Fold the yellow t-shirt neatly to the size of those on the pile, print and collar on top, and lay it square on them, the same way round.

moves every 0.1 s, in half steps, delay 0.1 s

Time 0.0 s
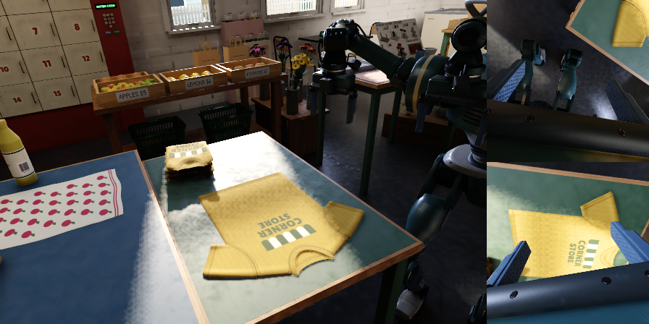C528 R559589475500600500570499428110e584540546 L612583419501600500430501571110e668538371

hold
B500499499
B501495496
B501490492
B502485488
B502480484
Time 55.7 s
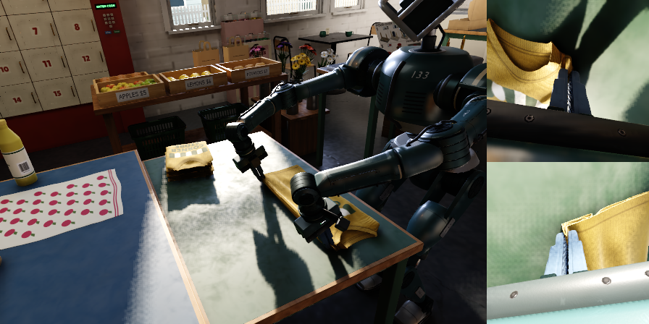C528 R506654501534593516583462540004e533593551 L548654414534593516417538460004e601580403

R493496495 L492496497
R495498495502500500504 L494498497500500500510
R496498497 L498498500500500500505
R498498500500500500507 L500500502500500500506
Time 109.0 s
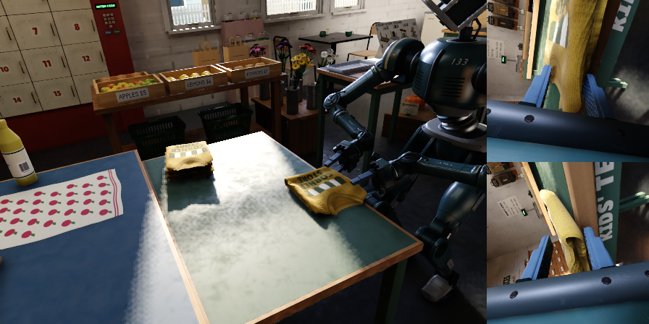C528 R567653504422525443523597511044e597623608 L582653475407526474524596511044e681623433

L500498500
R502498500
hold
hold
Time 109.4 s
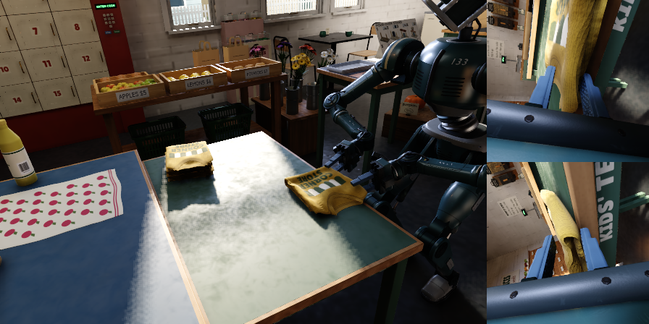C528 R568653504422525443523597511035e597623608 L582652475407526474524596511035e681623433

R500500500500500500492 L500500500500500500492
hold
R500500500500500500490 L502498500500500500490
R500498500 L502498500500500500491
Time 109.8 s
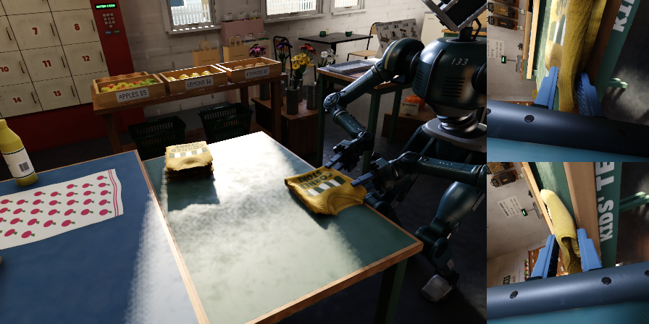C528 R568653504422525443523597511023e597623608 L582652475407526474524596511023e681623433

hold
R500498500
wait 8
L500498500
hold
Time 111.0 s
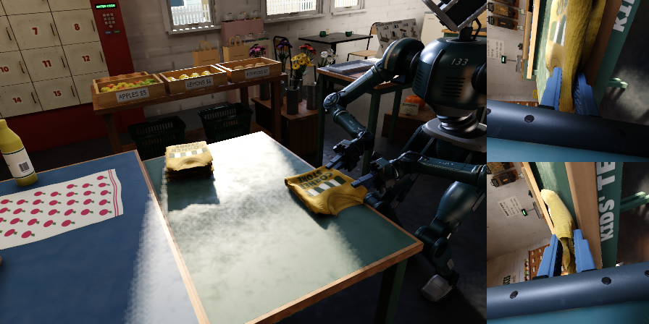C528 R568653504422525443523597511017e597623608 L582652475407526474524596511018e681623433

hold
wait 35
R500500500500500500492 L500500500500500500491
hold
hold
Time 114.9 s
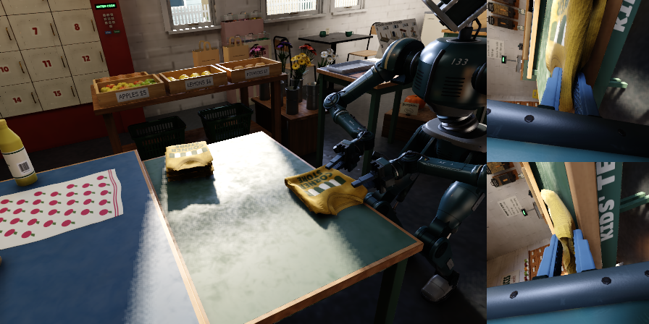C528 R568653504422525443523597511017e597623608 L582652475407526474524596511013e681623433

R502498500
hold
hold
R498500502500500500495 L500500502500500500495
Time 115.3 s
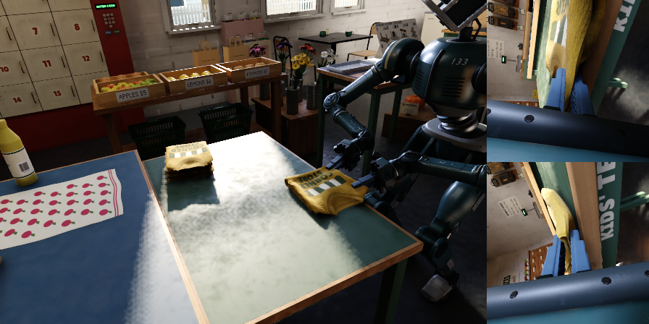C528 R568652504422525443523597511010e597623608 L582652475407526474524596511009e681623433

R500500502500500500495 L500498502500500500495
L502498500500500500495
hold
hold
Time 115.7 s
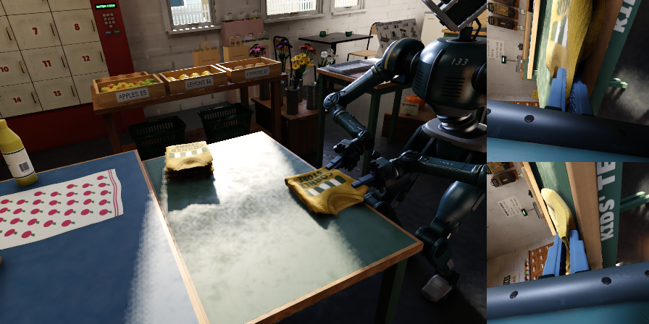C528 R568652505422525443523597511007e597623609 L582652475407526474524596511007e681623433

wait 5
R498494500 L498494500
R498488498 L498490500500500502500
R496484497500500502500 L496484497
R496480497 L496480497498500502500
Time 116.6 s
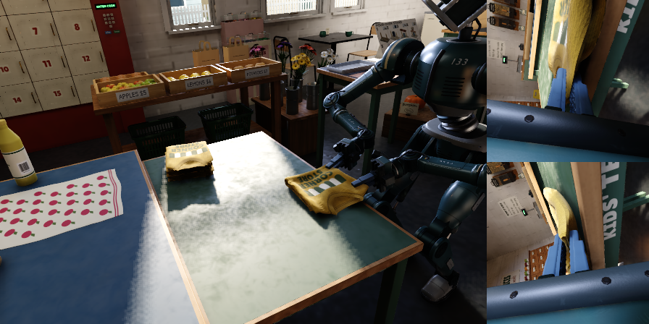C528 R568651504422525443523597512007e597623609 L582650475407525474523597511007e681622433

R494476499497500504500 L494476497497500504500
R492472497 L492472497
R491468494497500504500 L490466496499500504500
R489464494497500506500 L489464494497500506500e489484492
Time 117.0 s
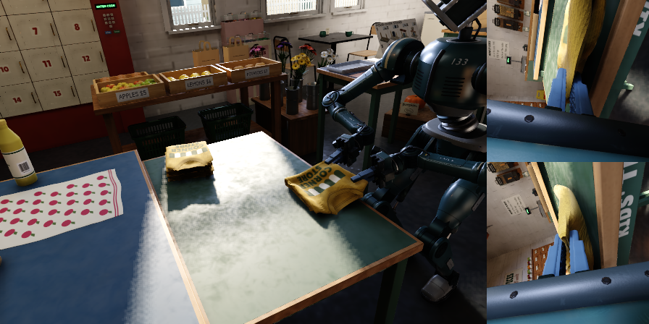C528 R566645504421523443521597510007e596621609 L580644474406523474521597510007e680621432

R487464494e485482493 L485464493
R485464493 L483464493
R481464491 L481464491
R479466490 L480466488
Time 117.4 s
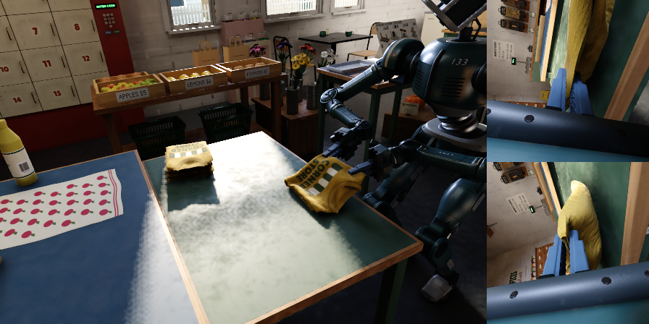C528 R563637502421521442519598509007e593618608 L577636473406521474519598509007e677617430

R478468488 L478468488
R476468488 L474468487
R474468487 L474468487
R474470487 L473468489
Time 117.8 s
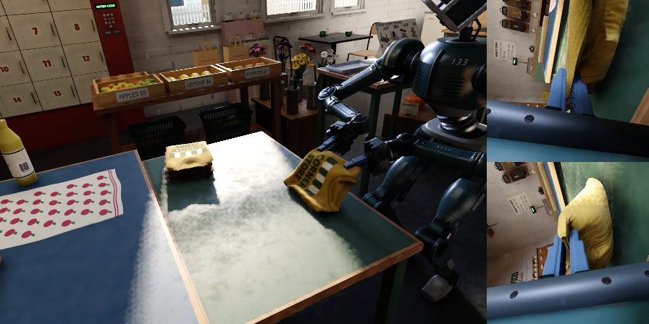C528 R558630500421521442519598509007e590615606 L571629470406521474519598509007e675614429

R474468487 L473468489
R475468490 L474468487
R476466488 L476468486
R478468488 L478468488
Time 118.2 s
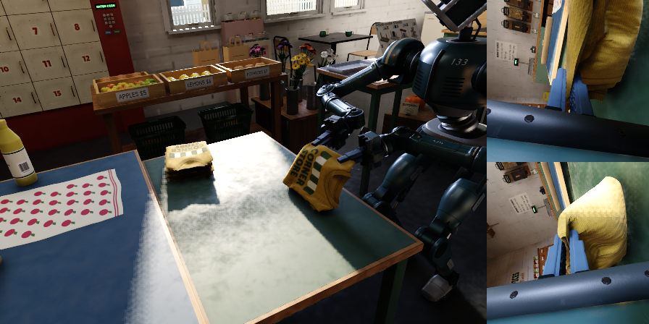C528 R552623497421521442519598509007e588611604 L566622468406521474519598509007e671610429

R479466490 L478466488e484476497
R481466491 L481466491e484474497
R481466491 L481464493
R481464491 L481464491
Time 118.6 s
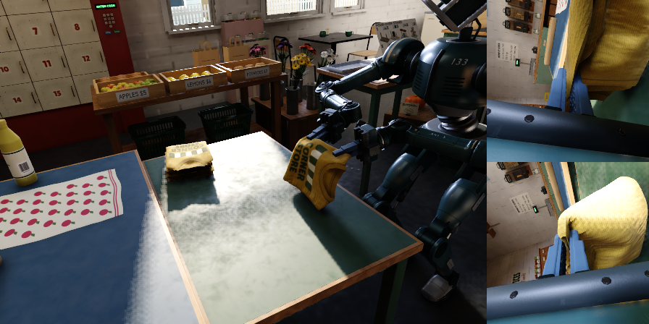C528 R547616494421521443519598509007e586607601 L561615465406521474519598508007e668605428

R483464493 L483464491
R483462493e489474494 L483462493
R483464493e489472492 L483462493
R485464491 L485462491
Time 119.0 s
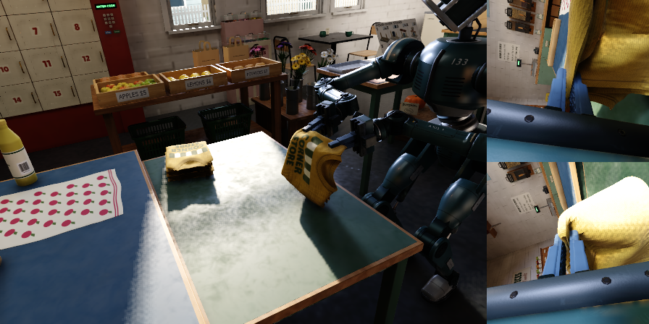C528 R543607493421520443519598509007e584602599 L557607464406521474519598509007e665601428

R487462492 L485462491
R487464494 L487464494
R487468496 L489466494
R490472496 L491474494
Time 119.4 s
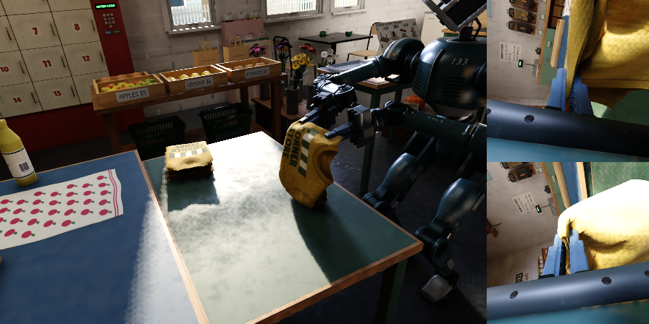C528 R540600491421521443519598509007e582598597 L554599462406521474519598508007e663596428

R492474497 L490476496502500502500
R494480497 L492480497
R494484497 L494484497
R496490497 L496488499
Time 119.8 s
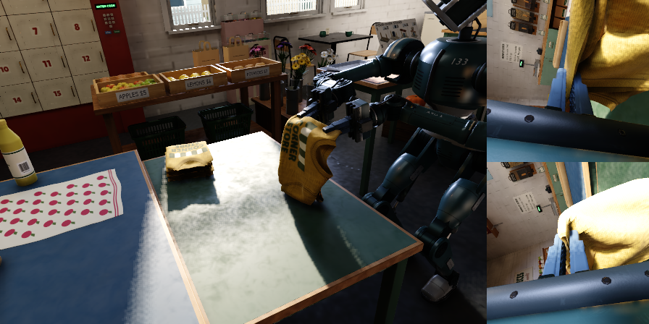C528 R538595490421520443519598509007e581595596 L552594461406520474519598509007e662594428

R498494500 L498494500
hold
hold
hold
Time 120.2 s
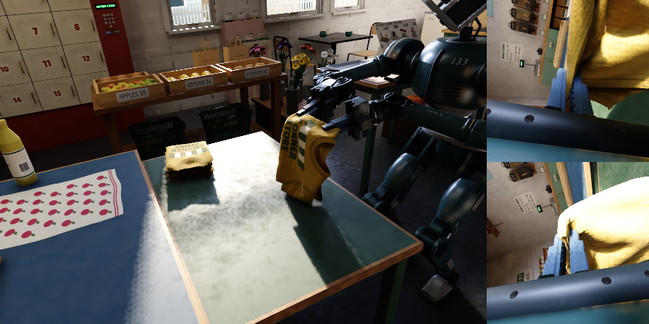C528 R538593490421521443519598509007e581594596 L551593461406520474519598509007e661593428

hold
hold
hold
hold
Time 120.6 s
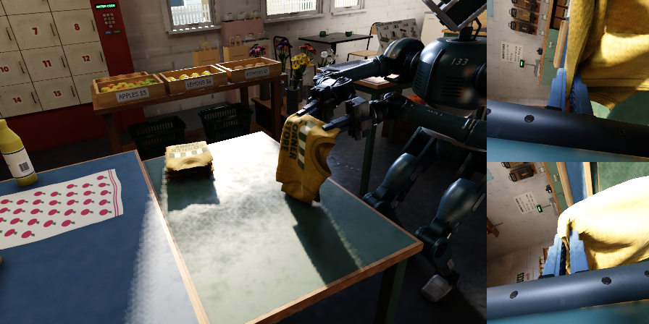C528 R538593490421520443519598509007e581594596 L551593461406520474519598509007e661593428

hold
hold
hold
hold
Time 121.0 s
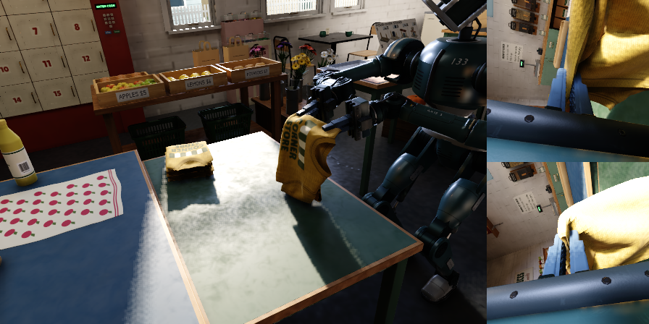C528 R538594490421520443519598509007e581594596 L551593461406520474519598509007e661593428

hold
hold
hold
hold
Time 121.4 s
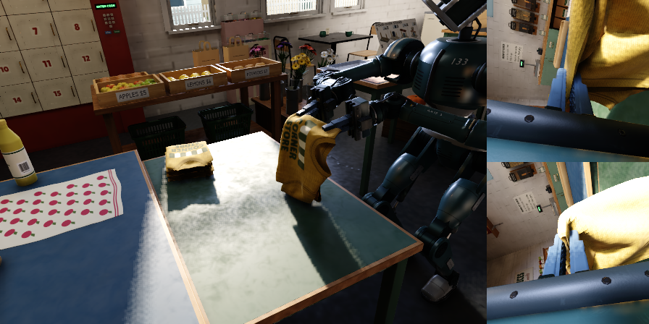C528 R538594490421520443519598509007e581594596 L551593461406520474519598509007e661593428

hold
R499490496 L501488496
R497478491 L499476492
R497464485500500502500 L496464487
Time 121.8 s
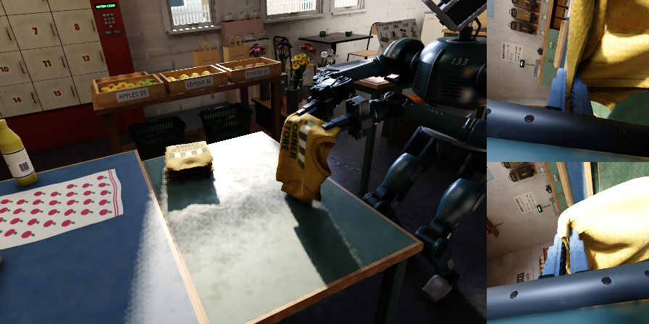C528 R537592489421520443519598509007e581594595 L551591460406520474519598509007e661593428

R495456481 L493456481498500502500
R492450476500500502500 L490448474497500504500e502464490
R489446472499500504500e495468469 L487446469e501468492
R485454467e498470467 L485454467500500502500e499474496
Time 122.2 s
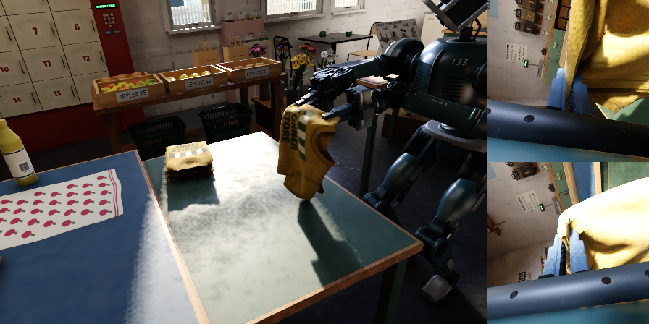C528 R536582485420519443517598508007e580589591 L550581455405519474517598508007e661587427

R484466465497500504500e500478467 L484466467499500504500
R480478464e502486466 L480480464
R476486463 L476486461
R474490461500498502500 L474488461498500502500
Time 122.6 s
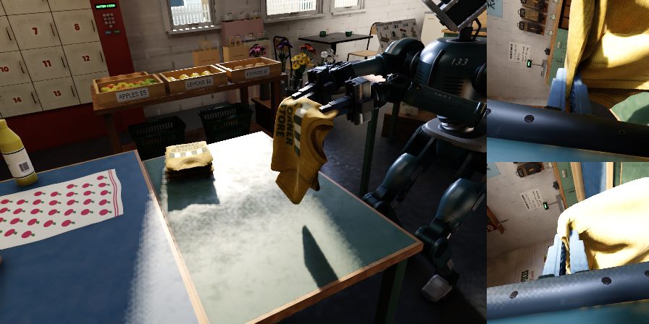C528 R532576478420517443516599507007e579584583 L546575449405517474516598508007e661583426

R471490458 L471490458497500504500
R467492456498500502500 L467494456
R466492453 L466494453
R462492451500500502500 L462494451500500502500
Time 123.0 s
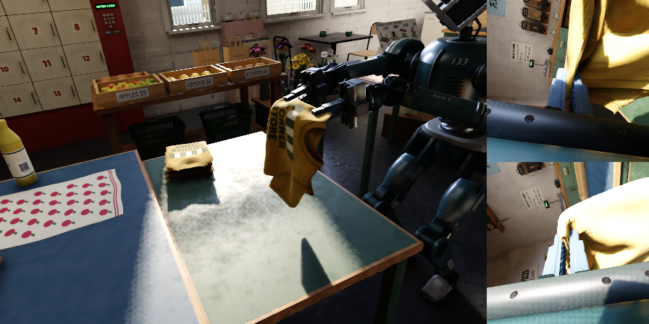C528 R525574467420516442514599507007e581582573 L538573438405516473515599507007e660581427

R460494450500500502500 L462494451
R462498453 L463496455500500502500
R467498458498500502500 L466498460
R473500467 L473500469
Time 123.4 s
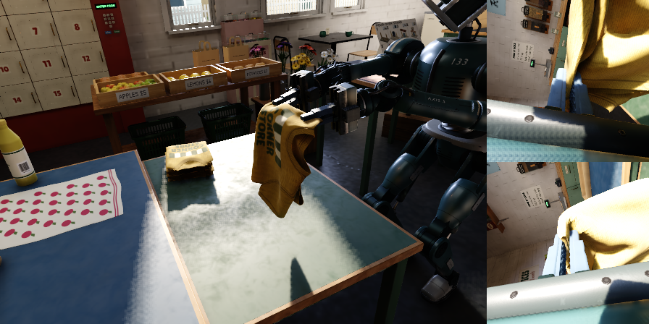C528 R517573458420515442514599507007e585578560 L531572429405515474514599507007e656579430

R481500478500500502500 L481498478
R490498490 L492498488498500502500
hold
hold
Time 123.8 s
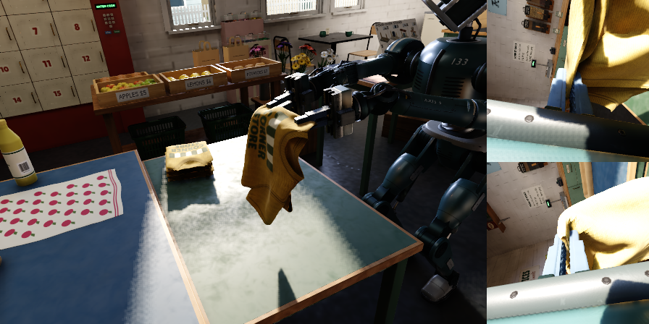C528 R512572453420514442513599506007e590576551 L526572424405514473513599505007e653577433

hold
L500502500
hold
hold
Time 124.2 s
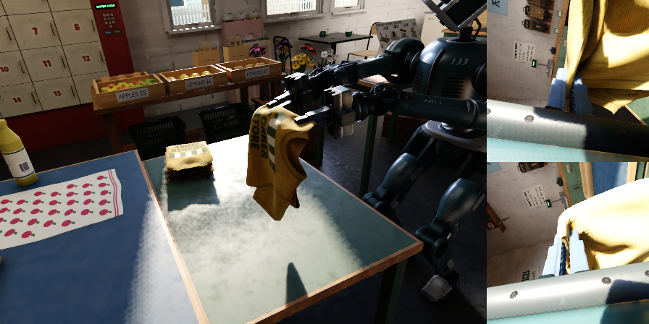C528 R512572453420514442513599506007e590576551 L526572424405514473513599505007e653578433

hold
R504506501 L504504501
R508512501 L508512503
R511518504 L512518502
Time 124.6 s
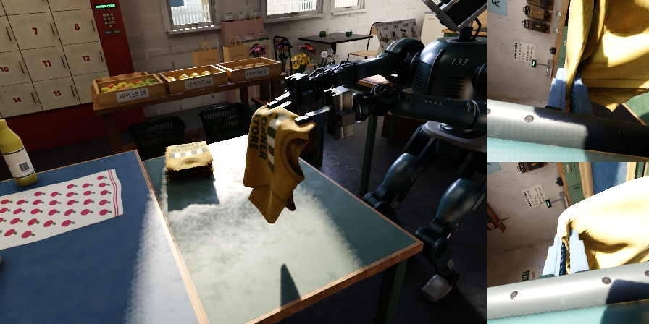C528 R513573453420514442513599506007e590576552 L527573424405514473513599505007e653578433

R515522505 L516522503502500500500
R519528505500500498500 L519526505502500498500
R521534506 L521532506
R525538508 L525538508
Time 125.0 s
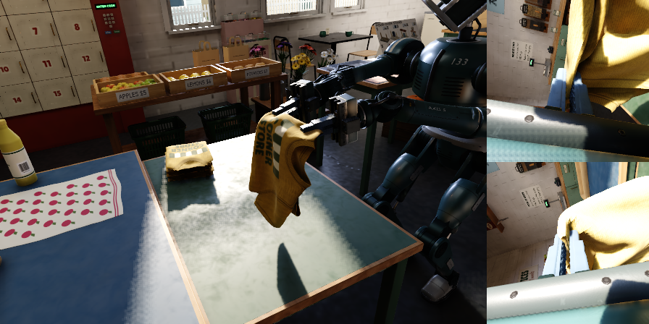C528 R517579454420515442514599506007e588580555 L531578425405515473514599507007e656582430

R529544511 L529546509500500498500
R530546511502500498500e492526523 L531548509
R532550512e494528521 L534548512
R532548512500500498500e496530522 L534548512500500498500
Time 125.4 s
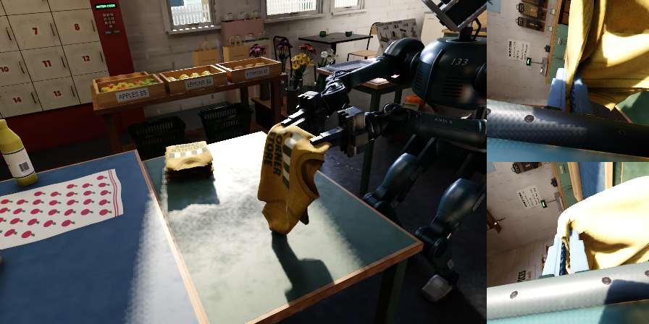C528 R523589456420516442514599507007e586587560 L537588427405516473515599507007e662588427

R536550512500500498500 L534550512
R536548514 L536550512
R534548514500500498500 L536546514502500498500e530522489
R534548514 L536546514
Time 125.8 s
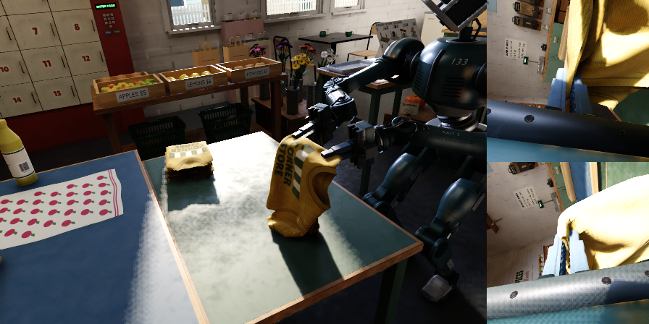C528 R531600459420517442515599508007e586594565 L545599430405517473516598507007e669596424

R536548514502500498500 L536548514500500498500
R536546516 L536548516
R536544516500500498500 L536546516500500498500
R538546515 L538546517
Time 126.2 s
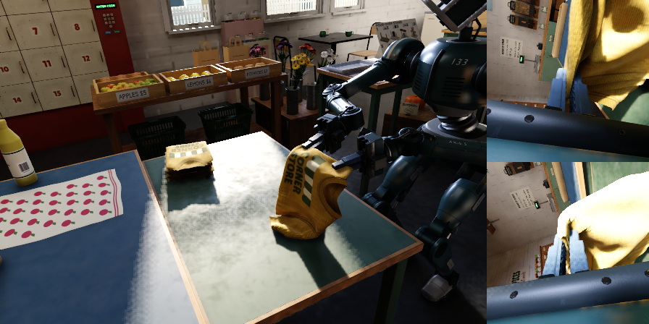C528 R540610463421519442517598509007e586601569 L554609433405519474517598508007e676601423

R538546517500502498500 L538546517500500498500
R536546516502502498500e505522515 L538546517
R538546517502500498500 L538546517502500498500
R539546519 L537546519502500498500
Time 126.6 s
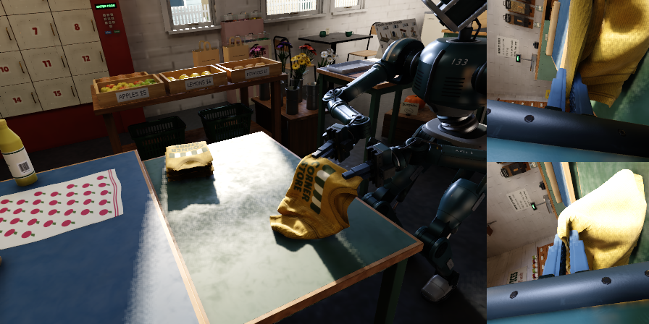C528 R548620466421520443518598509007e588608572 L562620437406520474519598508007e682607422

R537544519500500498500 L537544519500500498500
R537544519 L540544517500500498500
R539546519500500498500 L541544519500500498500
R539544519501500496500 L541544521500500498500e528512501
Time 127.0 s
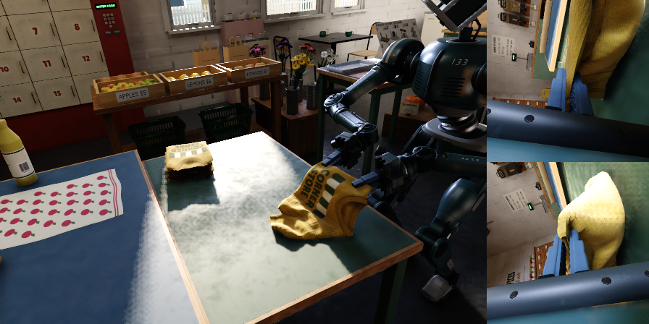C528 R556629470421521443519598509007e590614576 L570628441406522474520598509007e689612423

R539544521 L539544521500500498500
R539542521 L539542521502500498500
R539542521502500498500 L541542521502500498500
R539540521e512518512 L539540519500500498500
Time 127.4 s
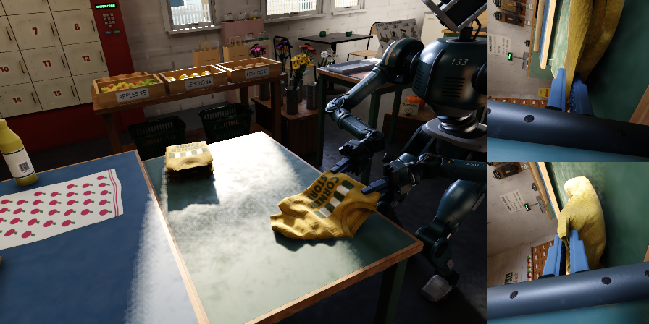C528 R566640475421523443521597510007e594620580 L580639446406523474521597511007e695615423

R537536519e510516510 L537538519500500498500
R533534518500502498500 L533534518500500498500
R529532517 L529530517
R524524514502500498500 L524524514500500498500
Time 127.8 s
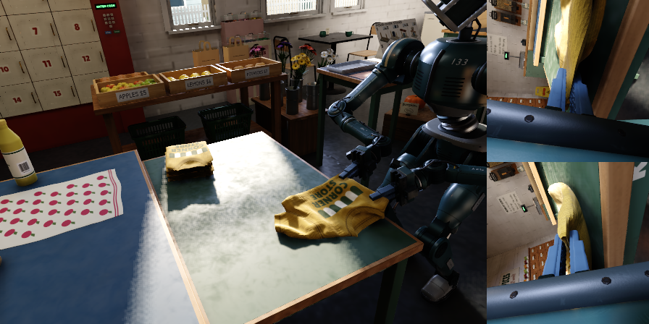C528 R573647479422524443523597511007e597624582 L587646450407525474523597511007e701619425

R520520512 L520520512
R515514509 L517514509
R511510506 L511510506
R506506503 L506506503
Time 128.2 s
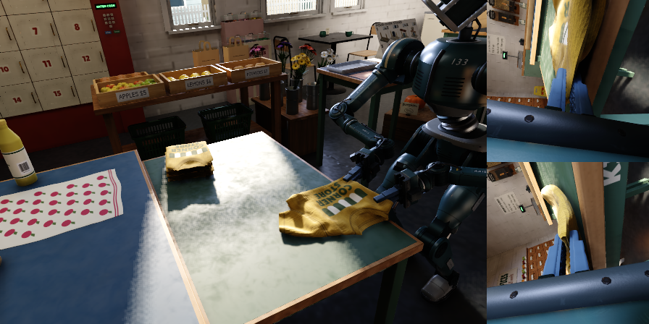C528 R578651482422525443523597511007e599627584 L592650452407526474523597511007e704620426

hold
hold
R500500500
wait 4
R500502500500500500505
R502502500500500500518
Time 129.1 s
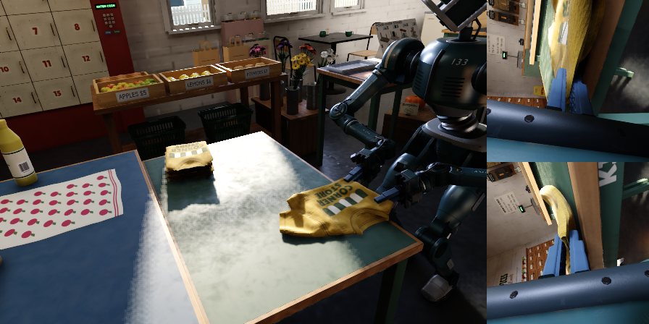C528 R578652482422526443523597512007e599628584 L592651453407526474524597511007e705621426

R502502500
R502502500500500500519
hold
R502502502500500500516
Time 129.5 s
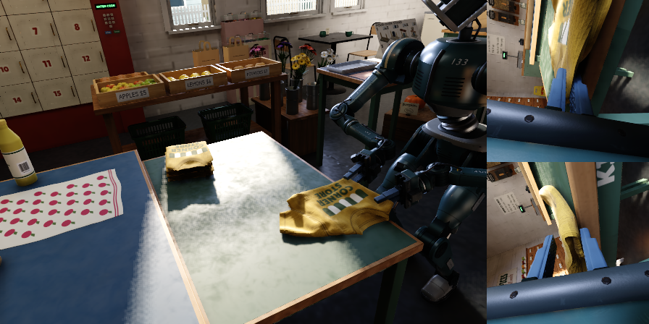C528 R579652482422526443523597512034e599628584 L592651453407526474524597511007e705621426

R502502502
R502502500
R506502501
R511500504
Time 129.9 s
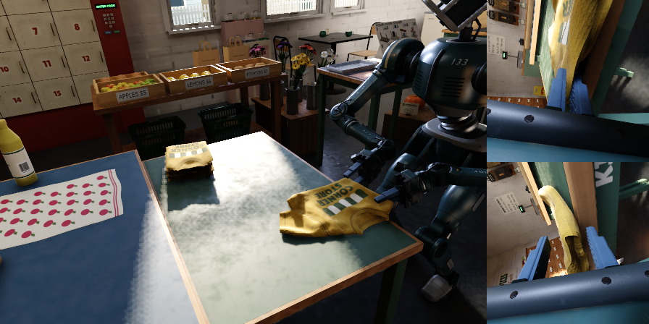C528 R579653482422526443523597511050e599628585 L592651453407526474524597511007e705621426

R517498507
R521498508
R525498508
R525498508
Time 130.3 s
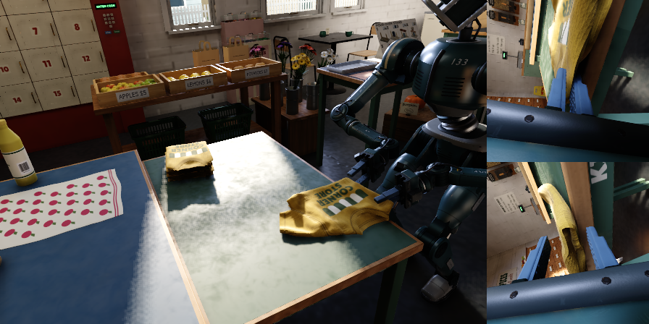C528 R583652484422526443523597512050e600629585 L592651453407526474524597511007e705621426

R523498508
R521498508
R519498507e500500500
R515500505
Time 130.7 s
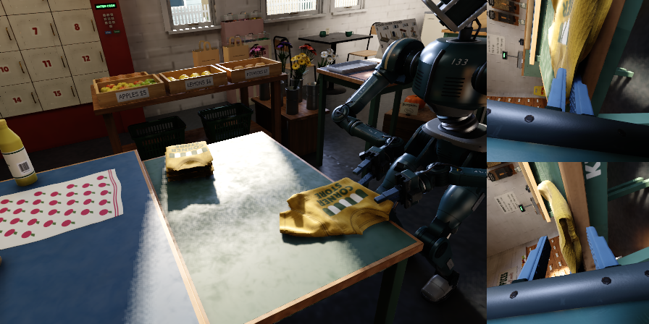C528 R588652485422526443523597511050e602631586 L592651453407526474524597511007e705621426

hold
R502500500
hold
hold
R500498500500502502500
